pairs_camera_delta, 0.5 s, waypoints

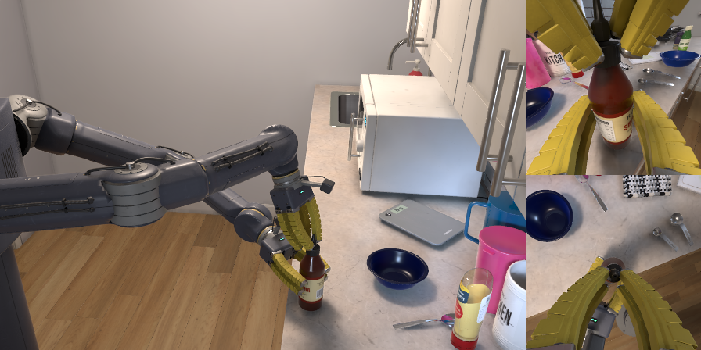R 105 159 1188, 31 92 22, -57 37 -74, 14. L 120 250 1219, 61 53 -59, -78 28 -56, 56. Camera 1750, 0 -90 -44

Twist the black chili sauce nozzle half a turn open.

R: position x=-2 y=+2 z=-3 rotation rx=+0.0 ry=-17.8 rz=-9.0 grip=-14 | L: position x=+0 y=+0 z=+0 rotation rx=+0.0 ry=+0.2 rz=-0.3 grip=-5
